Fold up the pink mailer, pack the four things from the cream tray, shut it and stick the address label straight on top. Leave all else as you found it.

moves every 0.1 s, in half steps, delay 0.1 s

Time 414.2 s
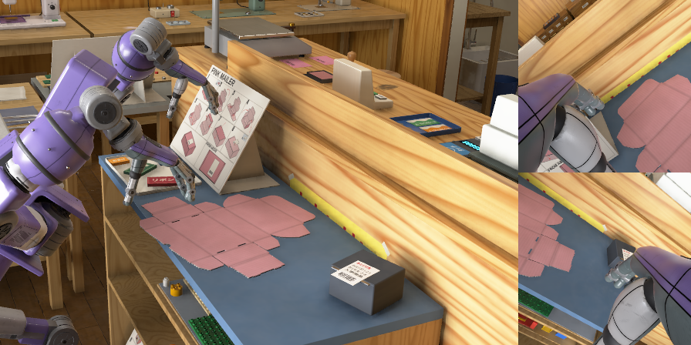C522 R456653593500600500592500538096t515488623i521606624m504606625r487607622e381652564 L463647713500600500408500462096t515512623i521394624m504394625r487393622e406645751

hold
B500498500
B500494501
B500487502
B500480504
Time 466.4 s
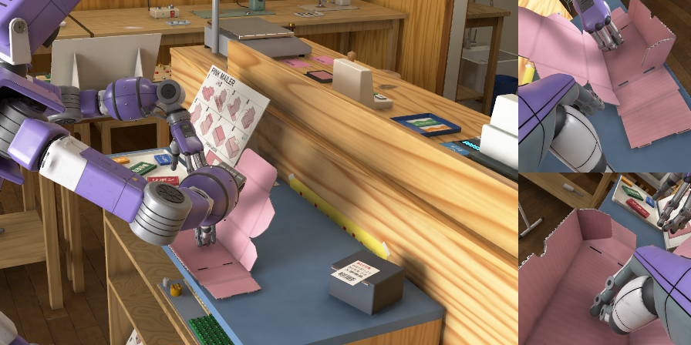C522 R474712659497600498464500593000t514548621i523546624m503550625r488551622e460652571 L457696725497600506442493581096t515512623i521396625m504394625r488393622e375655743

Rt500494501
L498500499
Rt500496501
Ri501502501m500501500
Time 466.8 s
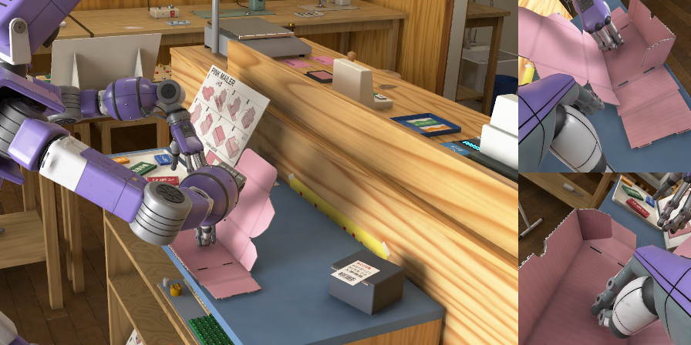C522 R474712659497600498464500593000t513545621i523548625m503550626r488551622e460652571 L457696725497600506442493581096t515512623i521396625m504394625r488393622e375655743

hold
hold
R500508500 L516530505492492501500
R498514499500502500500 L533556510483484502500
R498518499 L556564506483484512500
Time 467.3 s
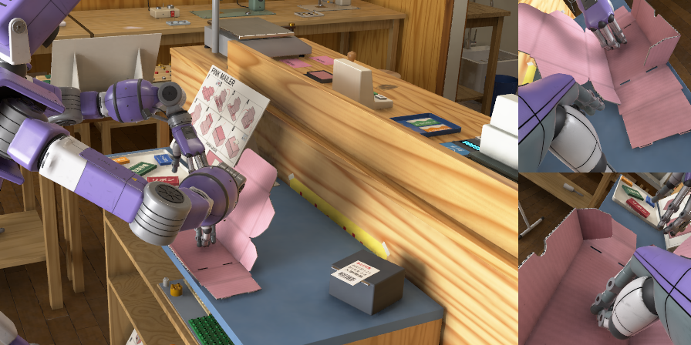C522 R474713659497600498465500594000t513544621i523549625m503551626r488551622e460653571 L460701726495600500438497578096t515512623i521396625m504394625r488393622e377657741

R500516500t500498500 L566548493488490519500
R500516500m500499499 L542534462492500514500
R501520498 L500526442496510505500e508510486
Rm500501501 L471516442503516492500
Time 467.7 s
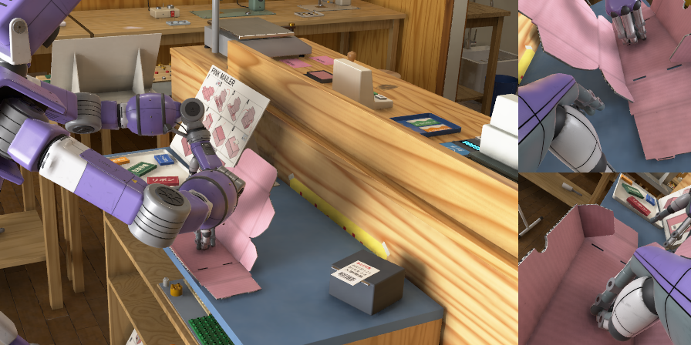C522 R473714660497600499465500594000t513542621i523548625m503549624r488551622e459654572 L467709719486599493437497578096t515512623i521396625m504394625r488393622e389658733

R501520496 L462504455508520483500
L467500454509524479500
L476496449509524482500i501498499
L480492447514518488500i501497499
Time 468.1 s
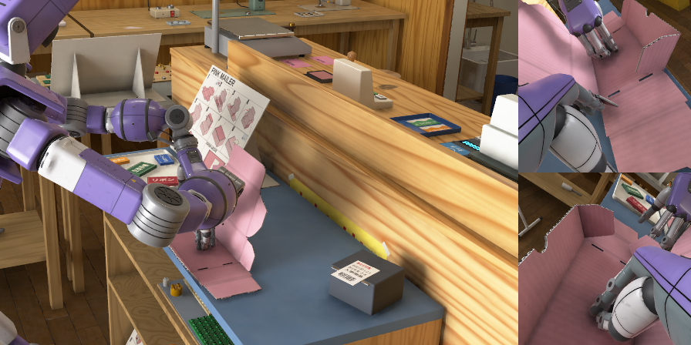C522 R473714660497600499465500594000t513542621i523547625m504548624r488551622e459654572 L461709710499600501450499586096t515512623i521396625m503394625r488393622e379662736

L480488447519510495500m501499500
L497484442520506503500i500497499
Rt500499500 L518484448521502509500
Rm499503502 L535488459515500509500m501499500
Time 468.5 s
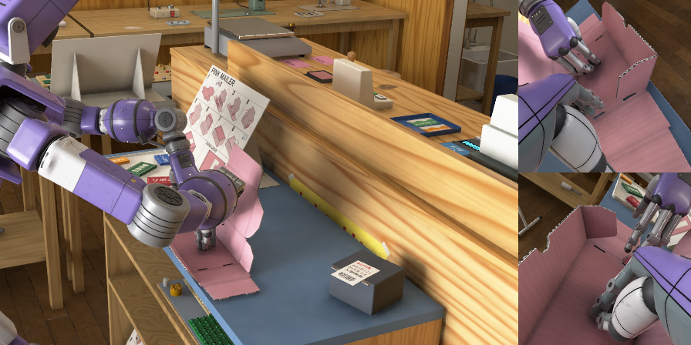C522 R474715660497600499466500594000t513541621i523546624m504548624r488551622e459654572 L459707699499599515454487588096t515512623i521394624m504394625r488394622e382661735

L539488469511500506500
L521468489504500505500
L499444502499500504500m499500500r499497499
L487430510494500505500
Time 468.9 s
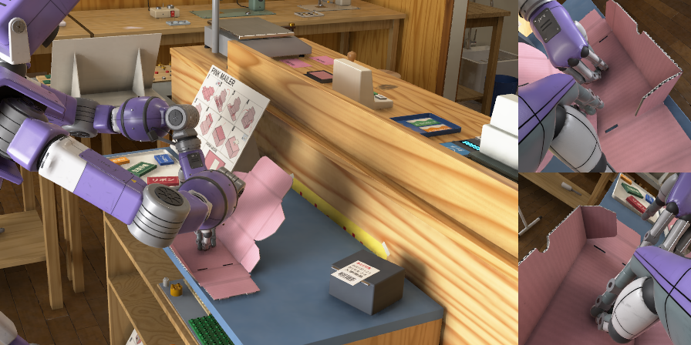C522 R474715660497600499465500594000t513541621i523546624m503548624r488551622e459654572 L463700696495598519454481587096t515512623i521394624m505393625r488394622e389658733

L490436510492500507500
L495458506495500506500
Rt501500500 L500484503r500501500
hold
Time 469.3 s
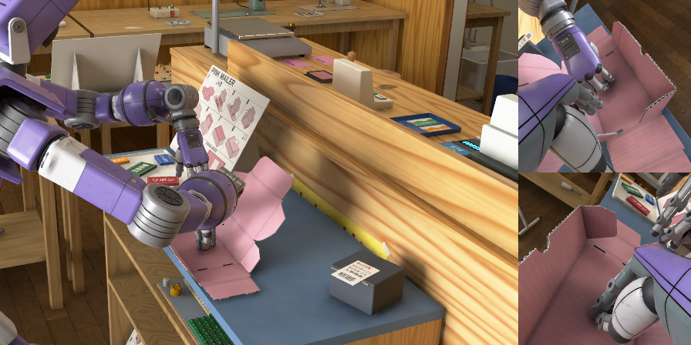C522 R474715660497600499465500594000t513541621i523546624m503548624r488551622e459654572 L461691697492598515455482588096t515512623i521394624m504393625r487392621e390655735

L502500501499500502500
hold
hold
hold
Ri501504501
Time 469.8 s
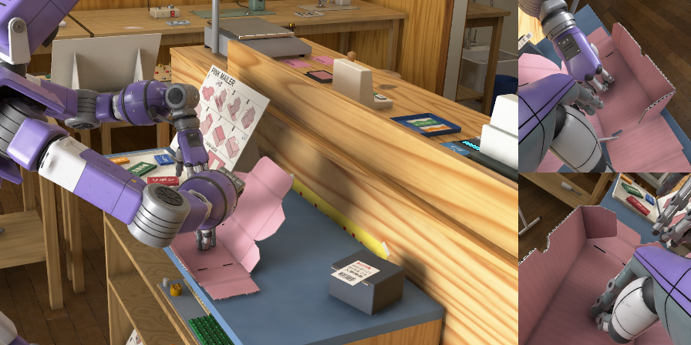C522 R474715660497600499465500594000t513541621i522546624m503548623r488551622e459654572 L461691697491598515455483588096t515512623i521394624m504393625r487393621e390655735

L503502502
Rt500499500
Ri502505502m499504503
hold
hold
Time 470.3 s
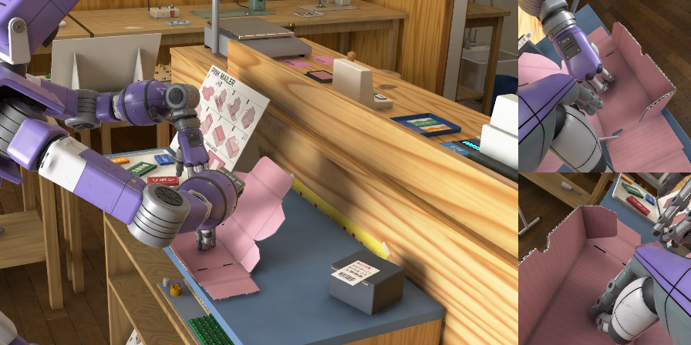C522 R474715660498600499465500594000t513540621i523546624m503547624r488551622e459654572 L462691697491598515455483588096t515512623i521394624m504393625r487393621e390655735

R502484491498500503500t500495502i502510503m499509504r499504501 L506502482496500499500t500496501i500505501m500505500r500506500
R504448488496502505500t499476504i504527505m497528507r498522505 L510502465491498495500
R507416488498504503500t500456503i502544503m497549504r499545502 L513502454488498496500t500495501i500505501m500505500r500506500
R506414482498506503500t501453499i500549498m500548499r499546499 L510502457488498496500t500493500i500506500m500505500r500506500
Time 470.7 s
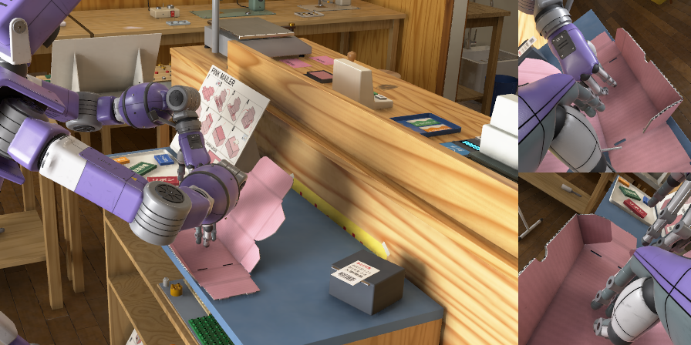C522 R474706658495600498467501594039t512518625i526569629m500575631r486574626e461650569 L463691692493599510454488588094t516508624i521399625m504398625r487399621e391657733

R505430461500506503500t502468497i499532497m503531496r502531496 L512504456488500496500m500505500r500506500
R502454438504506501500i497519495m503514496r502515496e487468435 L512504456488498496500t499495500i500505500m500505500r500506500
R498472418506504499500t501496499i497508497 L513506454490498497500t499494500i500505500m500505500r500506500
R497484412504504498500m501501499 L513506454491498495500t500493500i500505500m500505500r500506500
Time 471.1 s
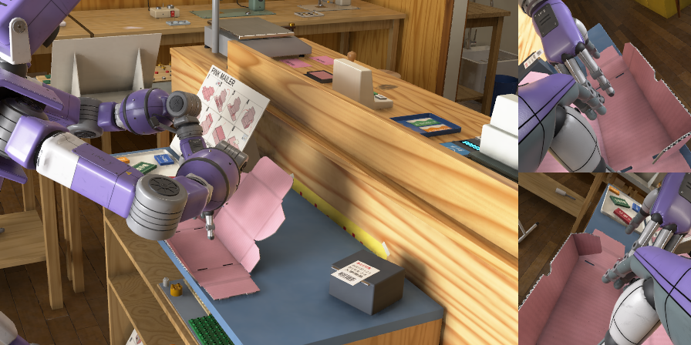C522 R475694647495600500471498596096t514487622i523604625m503607626r488606622e458643557 L466692682495600502453496588080t515500624i521406625m504404625r487407621e393660729

R497492409504506498500 L514510455i500505500m500505500r500506500e512508484
R496492411504506498500t501501500 L515514458497500498500t500494500i500505500m500505500r500506500
R496490411507506498500 L515518461t500494500i500505500m500505500r500505500
R495492412506504499500i499500500m500500499 L514524463t500495500i500505500m500505500r500505500
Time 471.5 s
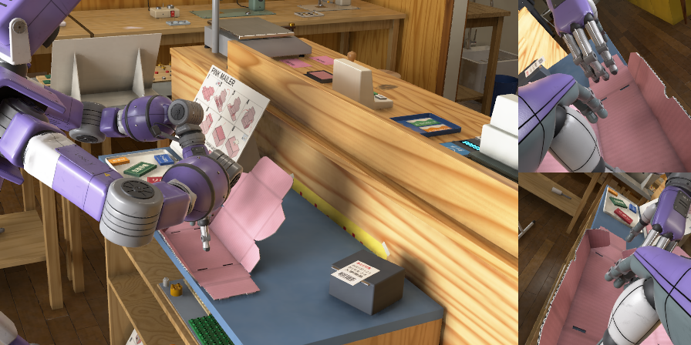C522 R474692628498600504475495597096t515487622i522606624m504607626r488607621e449637540 L469695673497600499453499588066t515493624i521413625m504411625r487414621e396662725

R492498413504504498500 L510532470t500495500i500505500m500505500r500505500
R489504413503504500500t500500501 L508542481t500495500i500505500m500505500r500505500
R481514414 L504548488i500505500m500505500r500505500
R475524418 L502548494t500496500i500505500m500505500r500505500
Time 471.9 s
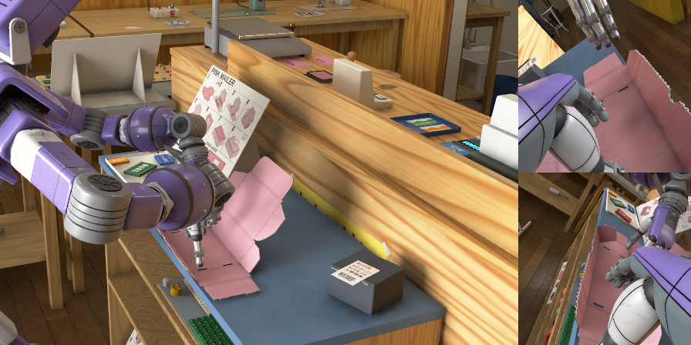C522 R471693611499600507477493597096t515487623i521606624m504606625r488607621e438629528 L471702668497600499453500588054t515487624i521419625m504417625r487420621e397665721

R471530420 L501548498t500496500i500505500m500505500r500505500
R472528425500500500500 L501546498t500496500i500505500m500505500r500505500
R483516454 L500528497t500496500i500505500m500505500r500505500
R492508481 Lt500496500i500505500m500505500r500505500
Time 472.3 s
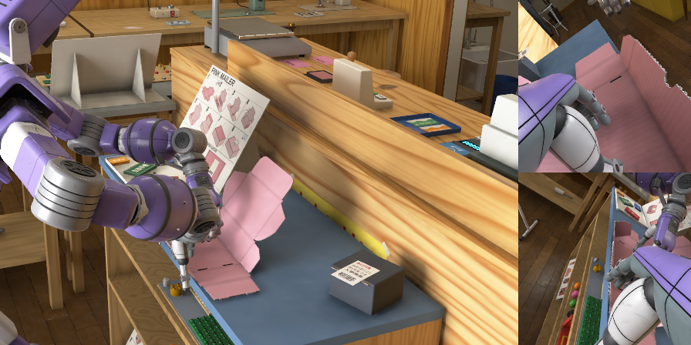C522 R466698596499600507477493597096t515488623i521606624m504606625r488607621e430621522 L471711668497600499453500588043t515482624i521425625m504423625r487427621e396668719

R500502497 Lt500496500i500505500m500505500r500505500
Lt500496500i500505500m500505500r500504500
Lt500496500i500505500m500505500r500504500
L500500500t500496500i500505500m500505500r500504500
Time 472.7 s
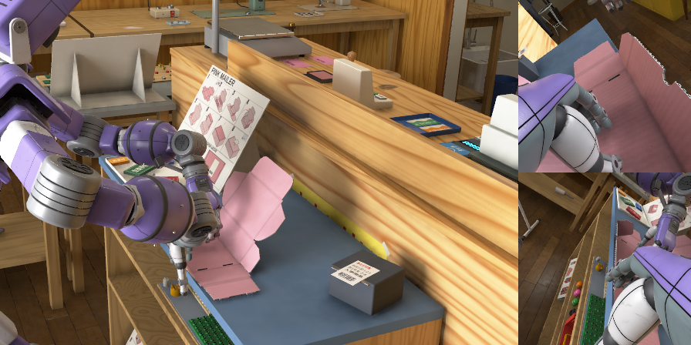C522 R466698596499600507477493597096t515488623i521606624m504606625r488607621e430621522 L471711668497600499453500588032t515478624i521432625m504429625r487432621e396668719

L500500500t500496500i500505500m500505500r500504500
Lt500496500i500505500m500505500r500504500
L498498499t500496500i500505500m500505500r500504500
Lt500496500i500505500m500505500r500504500
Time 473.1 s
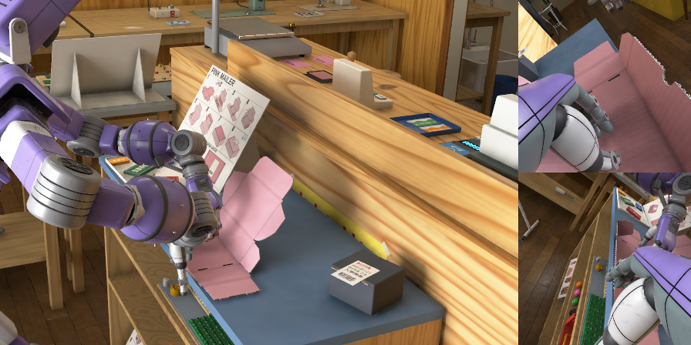C522 R466698596499600507477493597096t515488623i521606624m504606625r488607621e430621522 L471711668497600499453500588022t515473624i521438625m504436625r487437621e396668719

L500500500t500496500i500505500m500505500r500504500
Lt500496500i500505500m500505500r500504500
Lt500496500i500506500m500505500r500505500
Lt500495500i500506500m500505500r500505500
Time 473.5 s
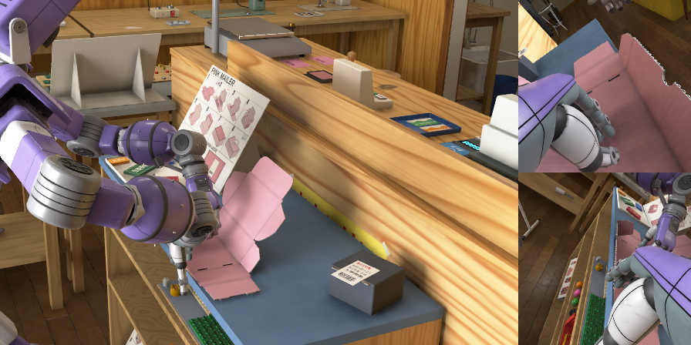C522 R466698596499600507477493597096t515488623i521606624m504606625r488607621e430621522 L471711668497600499453500588011t515469624i521444626m504442625r487442621e396668719

Lt500495500i500506500m500505500r500505500
Lt500495500m500505500r500505500
Lt499495500m500505500
Lt499495500
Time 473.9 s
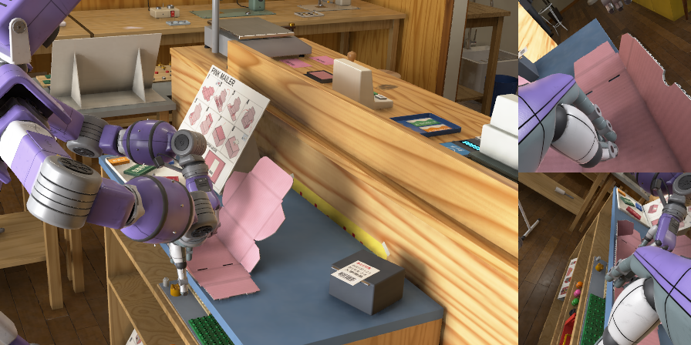C522 R466698596499600507477493597096t515488623i521606624m504606625r488607621e430621522 L471711668497600499453500588000t515463624i521449626m504448626r487448622e396668719

Lt500495500
Lt500497499i500502499m500501499
Lt502487495i500508497m500504498
Lt502482492i499511495m500505497
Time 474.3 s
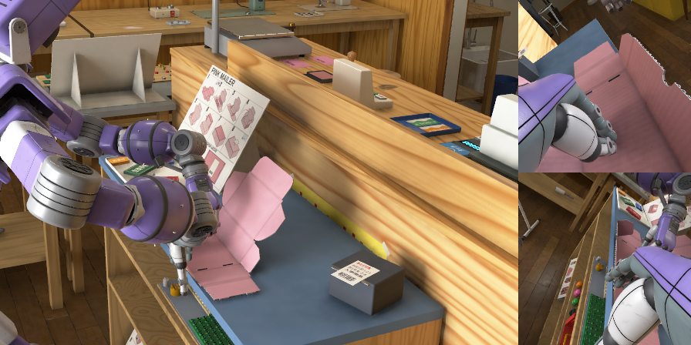C522 R466698596499600507477493597096t515488623i521606624m504606625r488607621e430621522 L471711668497600499453500588000t515459624i521450626m504451625r487449621e396668719

Lt501488496i499508497m500503499
Lt501498500i499503499m500499501
Li500502499
Lt501499499m501500500
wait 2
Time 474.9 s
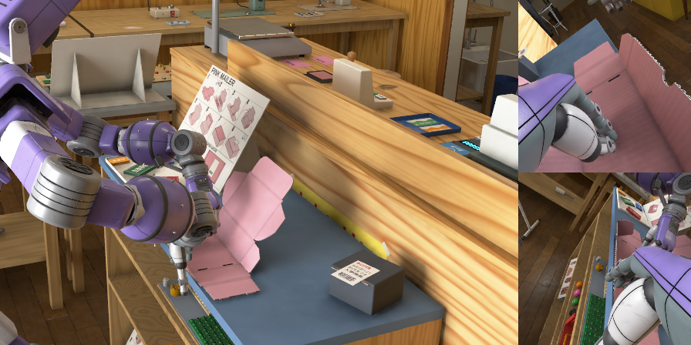C522 R466698596499600507477493597096t515488623i521606624m504606625r488607621e430621522 L471711668497600499453500588000t515459624i521449626m504451625r487449621e396668719

hold
hold
L498512499
L498524496t500497499
L496530495
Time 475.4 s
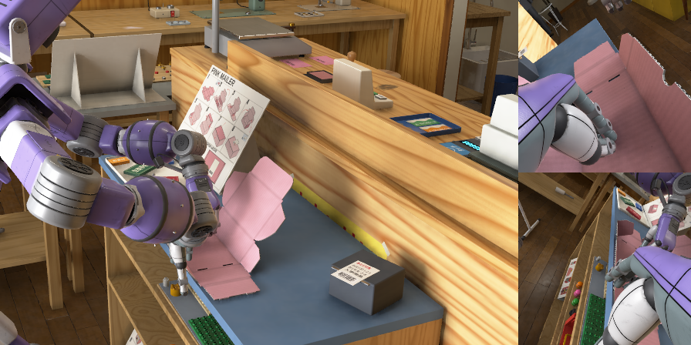C522 R466698596499600507477493597096t515488623i521606624m504606625r488607621e430621522 L470712668497600499453500588000t515459624i521449625m505451625r487449621e395669718

L498526496
L498520499
Lt502483493i499509496m500503498
L497520500t504470485i498517492m500507496
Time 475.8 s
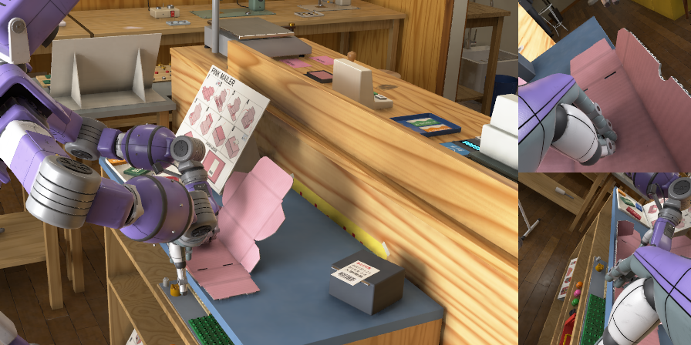C522 R466698596499600507477493597096t515488623i521606624m504606625r488607621e430621522 L470714667498600499453500588000t515460623i521450625m505452625r487449621e395669718

Lt506462479i498522488m500510494
Lm501509495
hold
hold
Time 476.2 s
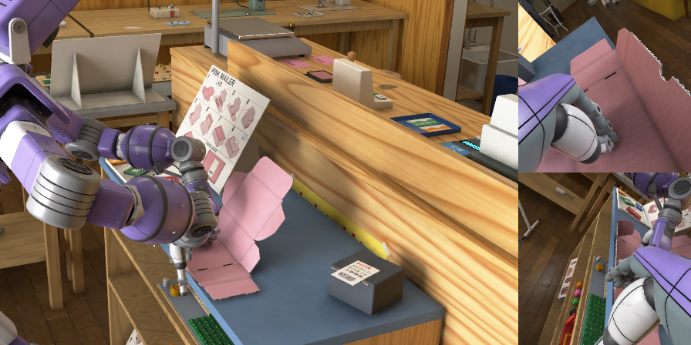C522 R466698596499600507477493597096t515488623i521606624m504606625r488607621e430621522 L471714667498600498453501588000t515456623i521452624m508452624r487449621e395669718

R502500501
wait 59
R500504500500500497500
R492522494502498484500
R481544488505496471500
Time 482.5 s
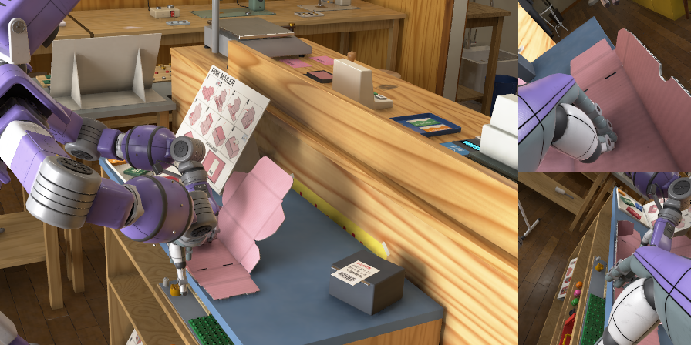C522 R466698596500600507477493597096t515488623i521606624m504606625r488607621e429620522 L471714667498600498453501588000t515456623i521452624m507452624r487449621e395669718

R473560492507496462500
R475560506507496462500
R497544536504494475500
R525528562500492490500
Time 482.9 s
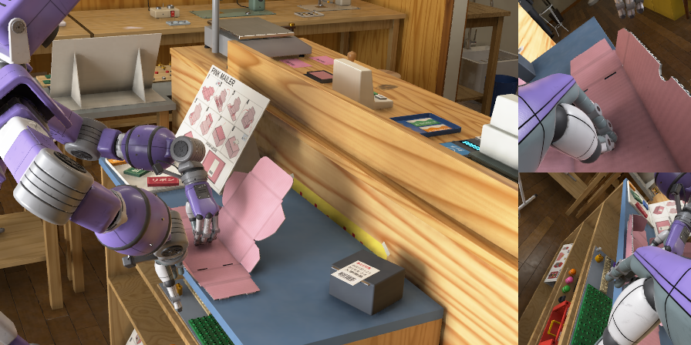C522 R462710596525596511473496596096t515488623i521606624m504606625r488607621e428620521 L471714667498600499453501588000t515456623i521451625m507452624r487449621e395669718

R545512563497492500500
R552500550494492505500
R546490546492492507500
R538486552494490505500r499501500e542536537
